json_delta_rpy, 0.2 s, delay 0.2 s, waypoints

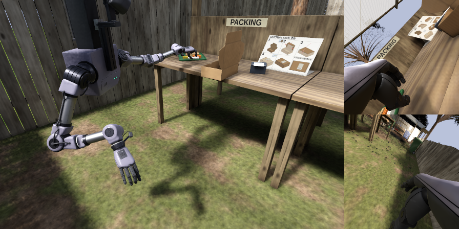R 360 -409 649, 7 0 -100, 74 -67 5, 96, tips 15 -12 123, 26 105 124, 5 106 125, -16 106 122, -40 102 103. L 487 910 930, 34 52 -79, -77 -33 -55, 30, tips 15 -24 125, 22 -69 125, 5 -69 125, -11 -40 66, -27 -38 59. Base. Camera 718 -1014 1332, -21 85 -48, 97 22 -3

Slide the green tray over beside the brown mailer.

{"right": {"position": {"x": 0.3, "y": -0.3, "z": 0.2}, "rotation": {"roll": -0.1, "pitch": 0.0, "yaw": 0.0}, "thumb": {"thumb_x": 0.0, "thumb_y": 0.1, "thumb_z": 0.0}}, "left": {"position": {"x": -14.3, "y": 16.9, "z": 0.7}, "rotation": {"roll": 1.9, "pitch": 0.1, "yaw": 3.2}, "thumb": {"thumb_x": -0.1, "thumb_y": -0.1, "thumb_z": -0.3}, "index": {"index_x": 0.1, "index_y": 0.0, "index_z": 0.0}, "middle": {"middle_x": 0.0, "middle_y": 0.5, "middle_z": 0.2}, "ring": {"ring_x": -0.1, "ring_y": 0.1, "ring_z": -0.5}, "little": {"little_x": -0.4, "little_y": -0.4, "little_z": -0.8}}, "base": {"forward": -0.4, "left": 0.2, "turn_left": 0.0}}
